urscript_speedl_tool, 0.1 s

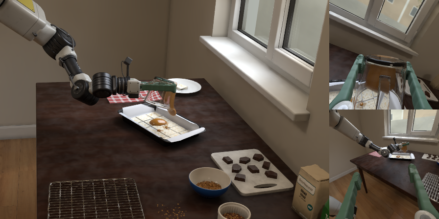R -557 502 1168, 56 17 81, 83 -11 -55, 124. L 55 609 1615, 98 3 20, 20 -26 -94, 105. Camera 794, 3 40 92, 100 -6 0

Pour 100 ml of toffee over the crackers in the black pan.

speedl(in_tool([0.000, 0.000, 0.000, 0.00, 0.00, 0.00]), a=5) # right
rq_move(0) # right
speedl(in_tool([0.000, 0.000, 0.000, -0.03, 0.00, 1.01]), a=5) # left
rq_move(58) # left
